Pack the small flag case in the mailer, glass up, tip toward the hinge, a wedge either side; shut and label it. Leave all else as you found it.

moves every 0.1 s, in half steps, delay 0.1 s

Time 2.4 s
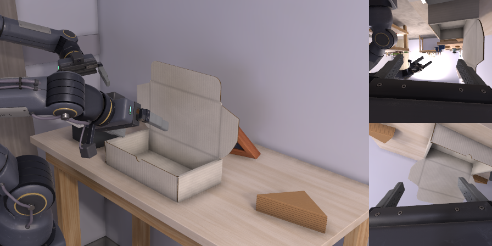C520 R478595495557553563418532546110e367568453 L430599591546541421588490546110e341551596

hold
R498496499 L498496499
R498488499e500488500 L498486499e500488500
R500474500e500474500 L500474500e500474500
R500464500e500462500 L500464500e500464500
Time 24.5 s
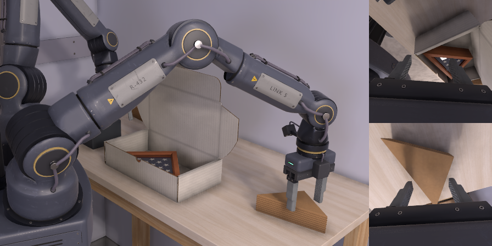C520 R571637490500600500587500549073e501543480 L452618571519591462597489521076e397504570

R498498499
R498498499500500500497
hold
R498498499500500500497
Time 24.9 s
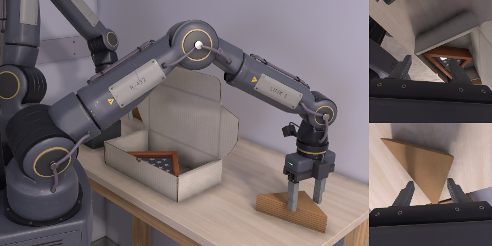C520 R571638490500600500587500549067e501543480 L452618571519591462597489521076e397504570

hold
R498498499501500498497
hold
R498498499500500500497
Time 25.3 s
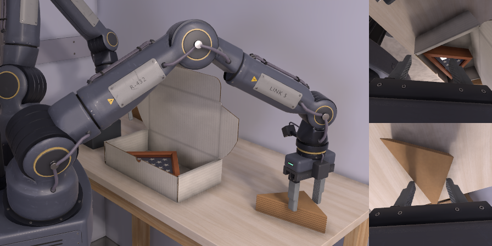C520 R571638490500600500587500549062e501543480 L452618571519591462597489521076e397504570

hold
hold
R498488499 L498498499502502501500
R494476500500502500500 L498498501502504501500
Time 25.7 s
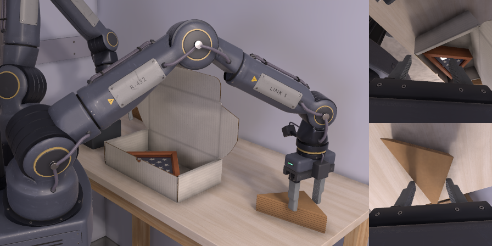C520 R571637490500600500587500549061e501543480 L452618571518591462597489521076e397504570

R472460508500510500500 L494498506503514497500
R447454517498518501500 L492496512504524495500
R427448526498526501500 L488496517506530495500
R416448529497530503500 L488496519506534494500
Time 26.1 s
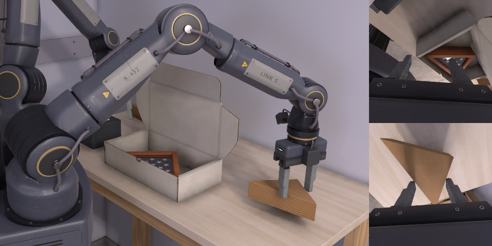C520 R563629493499600499592501540061e496536481 L451618573515591462599486508076e397504570

R414450528497530503500e435448522 L490496520506534494500
R411450529497532503500e430452523 L490496520506534494500
R411450531496532505500 L488496519506534494500
R411450531496532505500 L487496521508536494500
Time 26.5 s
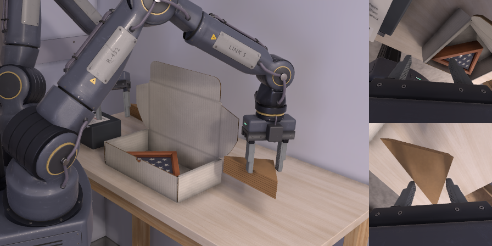C520 R544618500497600497598503517061e481523485 L449617578510592463597482481076e398505571

R413454530497532503500 L490496520508534494500
R417458533497530503500 L490496520506534494500
R419468540499530502500 L488496519506534494500
R425480546500532500500e442482518 L490496520508534494500
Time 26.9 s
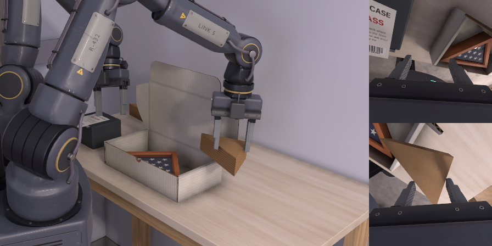C520 R526609507494600496600505494061e466514485 L446617582505594466587479456076e398505572

R430496556501534498500 L493496523508534494500
R438514565501532496500 L492498525507534496500
R442528572502532494500 L495500530507534496500
R449532572504530495500 L498500533506532494500
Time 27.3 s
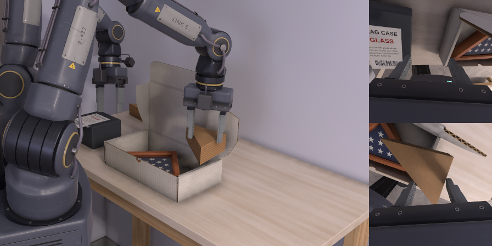C520 R512610520496600498595503470061e454512490 L445616588501595470572479434076e399505572

R458528560504526495500e466518542 L499500529506526495500
R473518540501518496500e473516534 L500498521505518497500
R483510520 L499498510502510499500
R494502505502502499500
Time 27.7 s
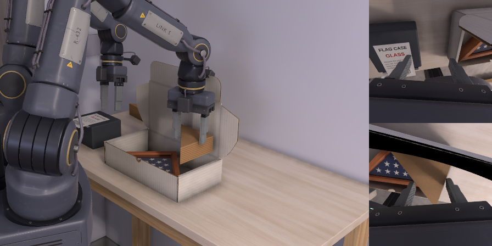C520 R504615532500600499589500454061e446515499 L445617594499596474558479421076e402506573

hold
hold
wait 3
R501498496
hold
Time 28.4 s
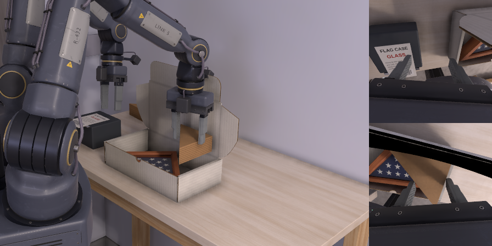C520 R504616532500600500589500454061e446515499 L445617594499596474558479421076e402506573

hold
hold
R501510498
R502522501
R506536502
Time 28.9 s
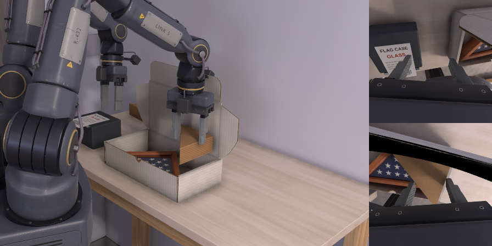C520 R504616532500600500589500454061e446516499 L445617594499596474558479421076e402506573

R508544502
R504540501
R499530502
R493524504
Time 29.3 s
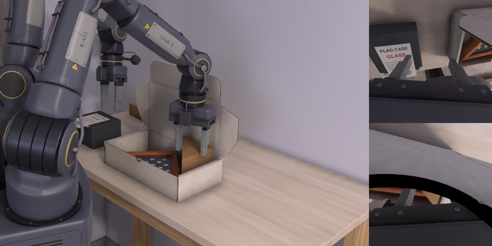C520 R506625533500600500589500454061e450519503 L445617594499596474558479421076e402506573

R490520505
R493524502
R498528501e509516517
R499526498501500502500e510516516
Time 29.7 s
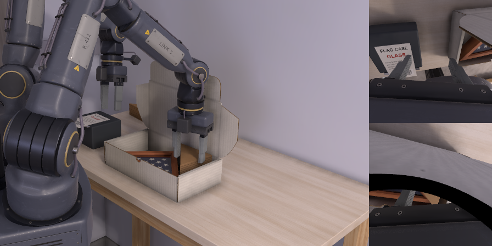C520 R504630534500600500589500454061e451521506 L445617594499596474558479421076e402506573

R499516498501500502505e508510509
R499508498500500500500e505506504
hold
hold
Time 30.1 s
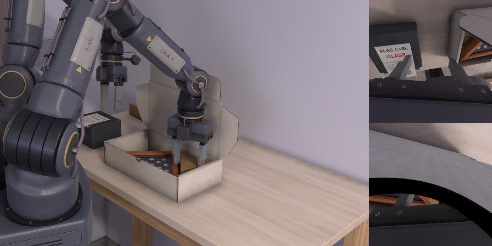C520 R504635534499600500589501454062e452524508 L445617594499596474558479421076e402506573

hold
hold
R497482497 L505500512502506499500
R497464495 L508502530503514497500
R503444490502496499500 L512504550505524497500
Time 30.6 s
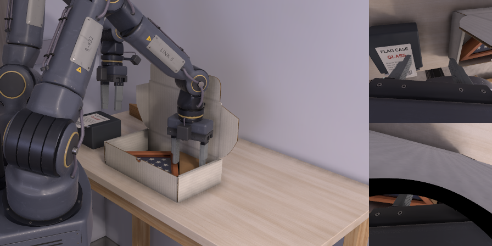C520 R504633534499600500589501454066e452523507 L446617595498597474557480420076e403506574

R510430480503492497500 L517506566507530496500
R528428465505486491500 L519506573508534494500
R544430451508480488500e499462441 L519506575508534494500
R553432443508476488500 L519506573508534494500
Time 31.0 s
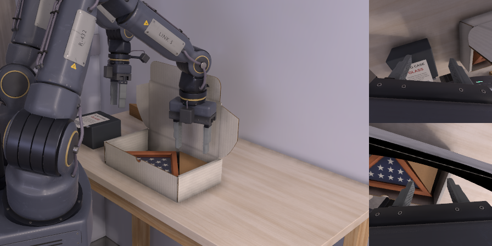C520 R507620531503600503591499459066e449516498 L449618609496598479538482409076e411509577

R554432441508474488500 L521508574508534494500
R554434441508474488500 L519506573510534495500
R554432441509474486500 L519506575510534495500
R551432442509476486500 L519506573508534494500e533530529
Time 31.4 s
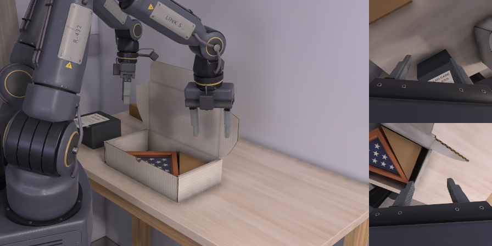C520 R519605519511599511597492477066e452508482 L453620626496599485513486402076e419514584

R553430443509476486500 L521506575508534494500
R552434445508474488500 L519506575510534495500
R552434445509474486500e509494442 L519506575510534495500
R554430441510476486500e510496447 L521506575508534494500
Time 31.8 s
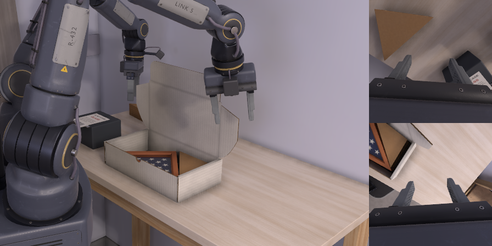C520 R531591507517596520598483495066e454504466 L458622642497600492487492401076e425521591

R551432444510476488500 L520506571507532496500
R551434444509476486500 L518506564507530496500
R550436446509476486500 L515504553507524496500
R538448457507480490500 L508500530505514497500
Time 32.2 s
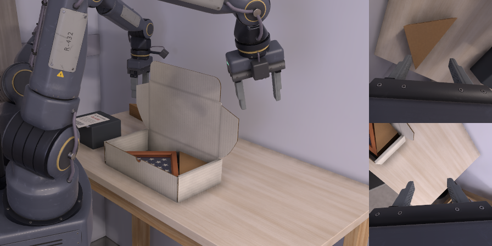C520 R543576495522593531596473512066e456504455 L463624658498600498462497407076e428529599

R526462468504486493500 L503498511
R512480483
R502494494501498498500
R498500499
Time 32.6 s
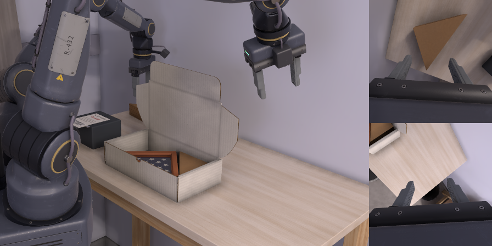C520 R549568488523590536592468521066e459505451 L464624663499600500457500410076e429532601

hold
hold
hold
L499510498
L499524498
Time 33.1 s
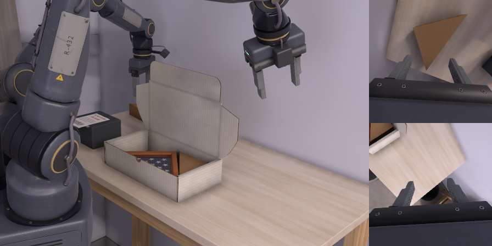C520 R549568488524590536592467522066e459505451 L464624663500600500457500410076e429532601

L499540498
L499546498
L499542498
L499532498501502498497
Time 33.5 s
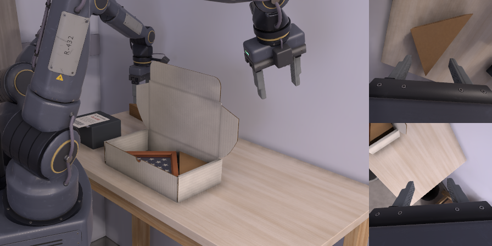C520 R549568488524590536592467522066e459505451 L464632662499600500457500410076e430535603

L499522498
L499512498500500500500
hold
L498500499500500500497
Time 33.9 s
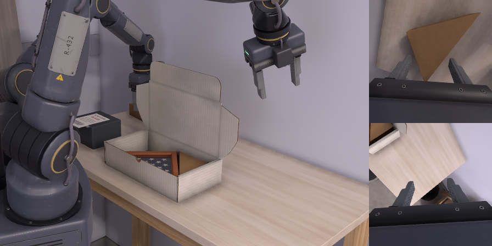C520 R549568488524590536592467522066e459505451 L464637662500600500456500410073e431537604

L498498499
L499498498500500500497
hold
L499498498500500500497
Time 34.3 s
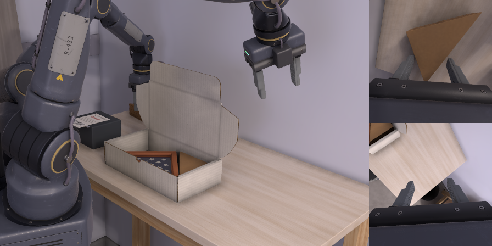C520 R549568488524590536592467522066e459505451 L464638662500600500456500410067e431537604

hold
L498498499500500500497
hold
L501498498500500500497
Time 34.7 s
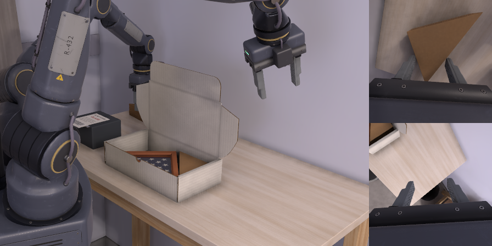C520 R549568488524590536592467522066e459505451 L464638662500600500456500410061e431537604

hold
L499496498500500500497
L498484499
L495472494
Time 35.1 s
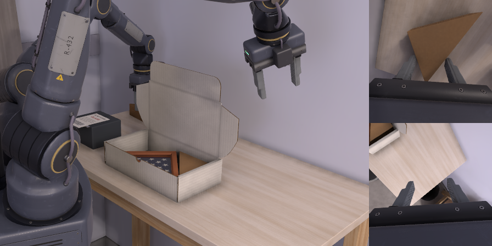C520 R549568488524590536592467522066e459505451 L464638662500600500456499410058e431537604

L482458469502496501500
L466448441503490503500
L455442421503488505500
L451446414502488507500
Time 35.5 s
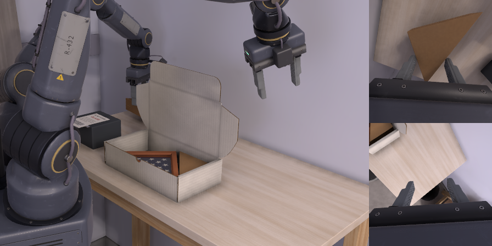C520 R549568488524590536592467522066e459505451 L460630656499600501459500409058e427528598

L451448414502488507500e456434432
L449446409502488507500
L450446411502488507500
L448446411502488507500
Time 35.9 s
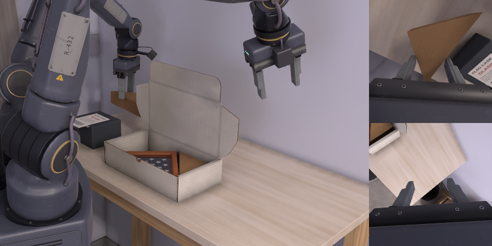C520 R549568488524590536592467522066e459505451 L450618638494600503468501405058e417514584

L448446411502488507500
L450446411502488507500
L457450414503486505500
L466458414503484505500
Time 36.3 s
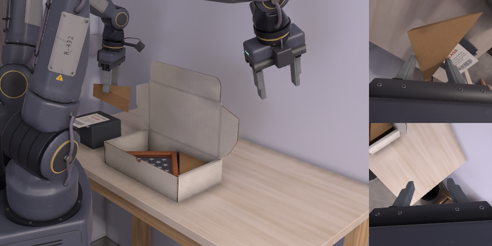C520 R549568488524590536592467522066e459505451 L440607619490599504476502403058e396506574

L481468419501482504500
L495478421501480502500
L511490424500476500500
L525502426499474498500
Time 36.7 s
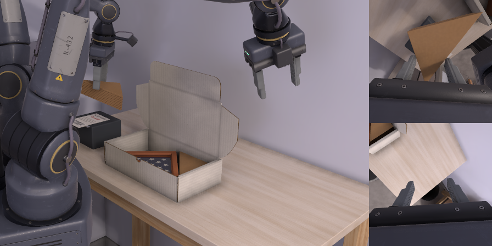C520 R549568488524590536592467522066e459505451 L435600601487599505489503401058e378507573

L541514429500472494500
L555524431500470492500
L569532433499468491500
L581540435497466489500
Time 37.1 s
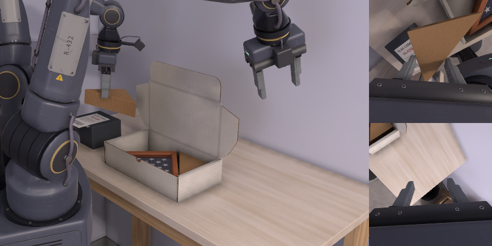C520 R549568488524590536592467522066e459505451 L444603586490599503510504401058e383506572

L584542438499464489500
L581542439499466489500
L565534451499472489500
L546522466499480491500e549502475
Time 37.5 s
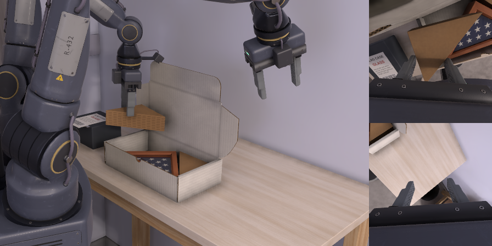C520 R549568488524590536592467521066e459505451 L462612572496600501536502407058e403504568

L524510482
hold
L499500502501498498500
hold
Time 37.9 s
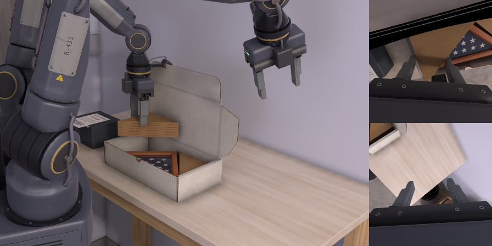C520 R549568488524590536592467521066e459505451 L469616567499600500544500410058e410505564

hold
L498498499
hold
L498504499
L501516498
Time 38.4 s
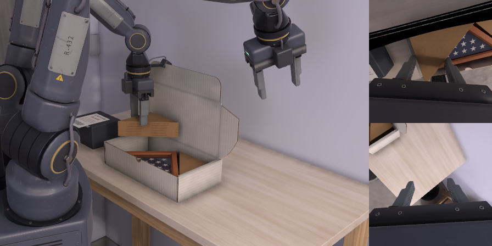C520 R549568488524590536592467522066e459505451 L469616568500600500545500410058e410505564

L502532499500502500500
L502544499
L501546498
L499542498
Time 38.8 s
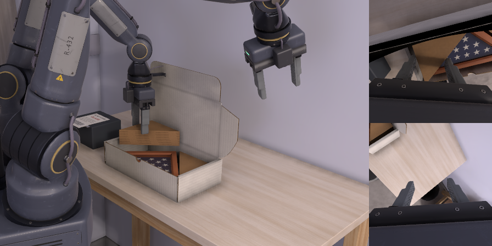C520 R549568488524590536592467522066e459505451 L469623567499600500544500410058e416506564

L499538498
L500536500
L499532502
L498522501
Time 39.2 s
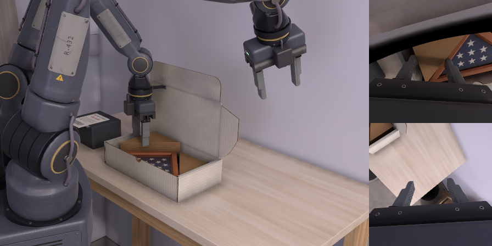C520 R549568488524590536592467522066e459505451 L470632567500600500544500410058e424509563

L498512499500500500505
L498504499
hold
hold
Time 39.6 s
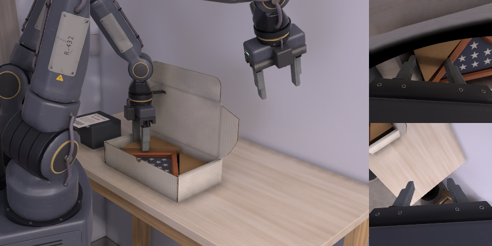C520 R549568488524590536592467522066e459505451 L470635567499600500544500410063e428510563

hold
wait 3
R498498499500500500464 L499480498
L497462495
L498450493502506499500
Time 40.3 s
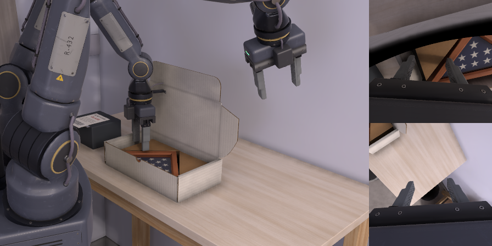C520 R549568488524590536592467522066e459505451 L470633567499600500544500410063e426509563

L502448492505514497500
L505464491509522497500
L509480492512530495495
L509488492514534496500
